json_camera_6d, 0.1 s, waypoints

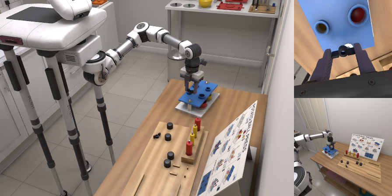R 233 -42 1467, 5 81 58, 77 34 -54, 41. Base. Camera 967, -6 -81 -58
{"arm": {"position": [0.233, -0.042, 1.467], "rotation": [0.637, -0.473, 0.608, 0.769, 0.338, -0.543], "gripper": 0.041}, "base": [0.000, 0.000, 0.000]}

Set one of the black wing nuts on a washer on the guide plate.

{"arm": {"position": [0.295, -0.084, 1.521], "rotation": [0.335, -0.562, 0.756, 0.941, 0.152, -0.304], "gripper": 0.030}, "base": [0.000, 0.000, 0.000]}
